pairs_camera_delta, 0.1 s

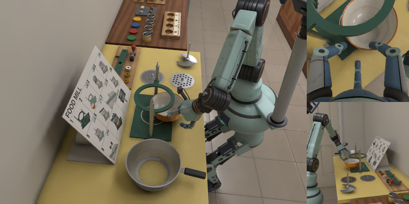R 101 60 1066, -43 28 86, 90 0 45, 62, tips 0 -39 147, 34 20 147, -34 19 147. Base. Camera 882, 4 -70 -71

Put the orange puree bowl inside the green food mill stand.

position x=+37 y=-8 z=+8 rotation rx=-1.8 ry=-5.8 rz=-10.5 grip=-1 thumb thumb_x=+0 thumb_y=-1 thumb_z=+1 index index_x=+0 index_y=+0 index_z=+0 middle middle_x=+0 middle_y=+0 middle_z=-1 | base forward=+0 left=+0 turn_left=+0.0
